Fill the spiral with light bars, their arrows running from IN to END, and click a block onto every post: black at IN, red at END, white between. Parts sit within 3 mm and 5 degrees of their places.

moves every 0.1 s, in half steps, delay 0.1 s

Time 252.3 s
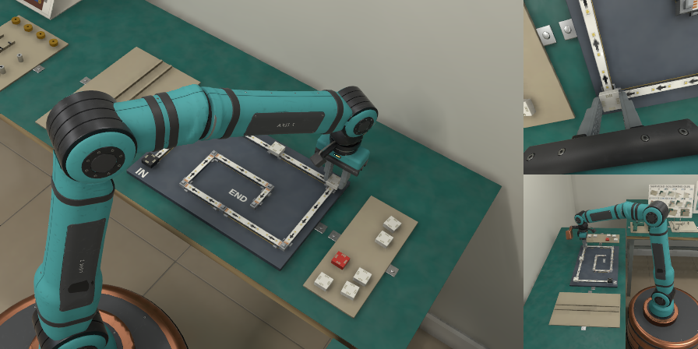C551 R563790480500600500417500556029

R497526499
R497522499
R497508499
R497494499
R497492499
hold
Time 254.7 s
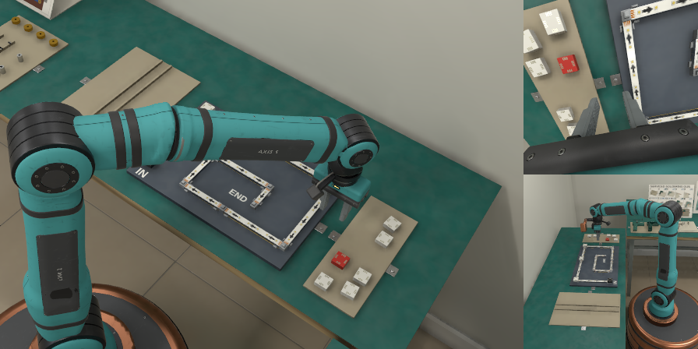C551 R559781449500600501417500556039

R478510364
R479520370
R481526380
R486530408
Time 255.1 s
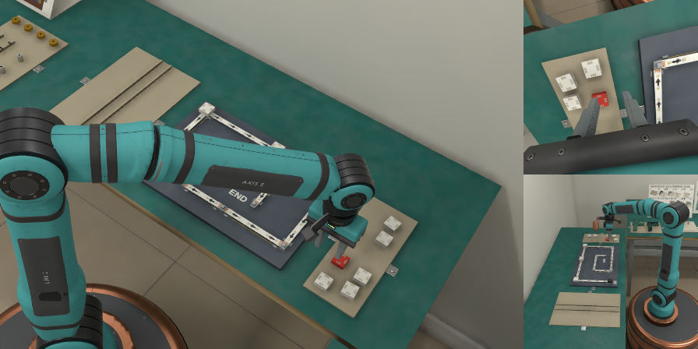C551 R555784424500600501417500556039

R488530435
R493520465
R495510484
hold
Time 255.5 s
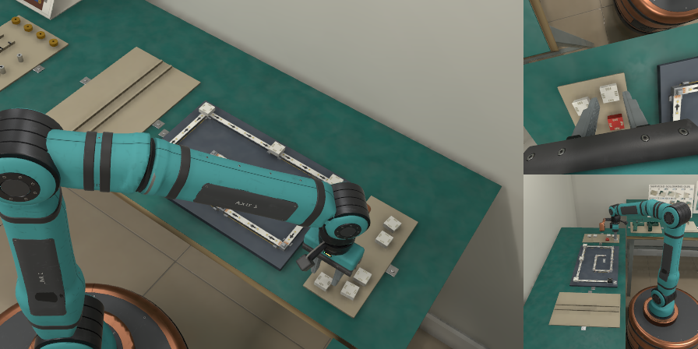C551 R554789416500600500417500556039

hold
R499512498
R499524498
R499530498
R499524498
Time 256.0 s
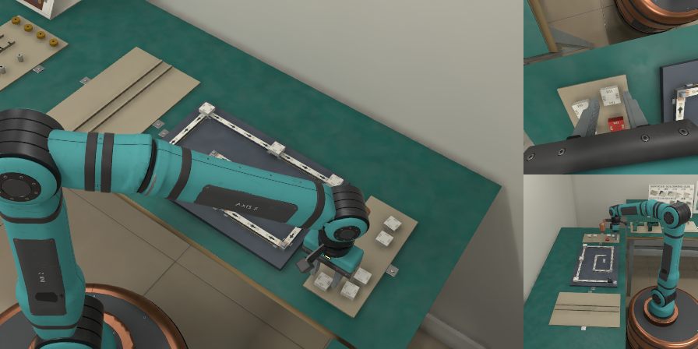C551 R554790416500600500417500556039

R497514499
hold
hold
R499498498500502500461
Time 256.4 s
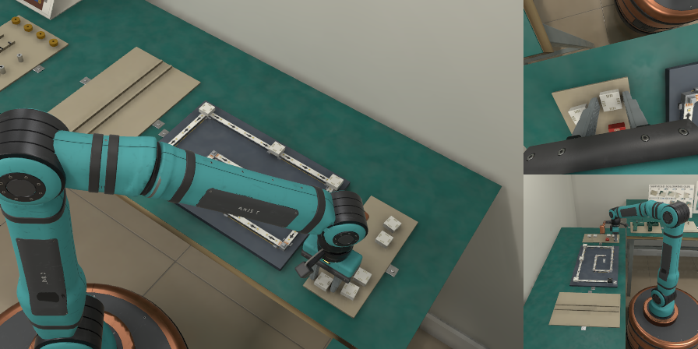C551 R554794416500600500417500556039

hold
hold
hold
hold
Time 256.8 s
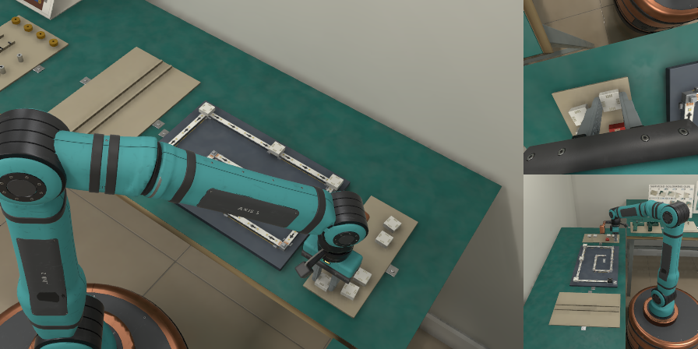C551 R554794416500600500417500556029

hold
R497478499
R495458503
R484440512
R469438526
R444446550
